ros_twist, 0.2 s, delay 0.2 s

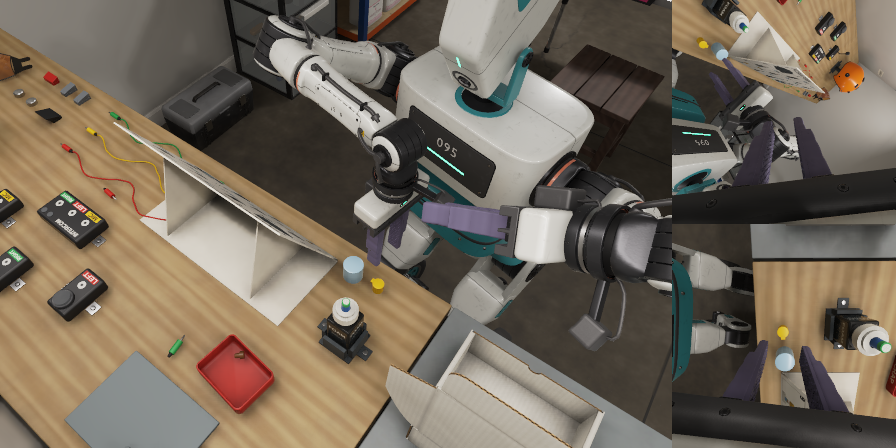R 335 42 152, 1 0 -100, 100 7 1, 44. L 396 177 440, 9 -84 -53, 83 -23 50, 28. Base. Camera 733 377 919, -39 -45 -80, -76 65 0

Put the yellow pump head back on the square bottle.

right_twist: {linear: {x: -0.002, y: 0.003, z: -0.156}, angular: {x: 0.00, y: 0.00, z: 0.00}}
right_gripper: {position: 0.044}
left_twist: {linear: {x: 0.000, y: 0.000, z: 0.000}, angular: {x: 0.00, y: 0.00, z: 0.00}}
left_gripper: {position: 0.028}
cmd_vel: {linear: {x: 0.000, y: 0.000}, angular: {z: 0.00}}
